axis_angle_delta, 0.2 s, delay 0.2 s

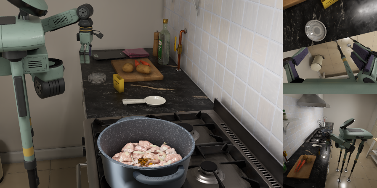R 437 187 159, 1 0 -100, -36 -93 0, 120. Base. Camera 144 -1512 693, 30 87 -39, 95 -32 2

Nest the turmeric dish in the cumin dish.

position: -1.8 -1.6 1.0; rotation: -0.61 0.79 -0.06 0.5
base: 0.0 0.0 0.0
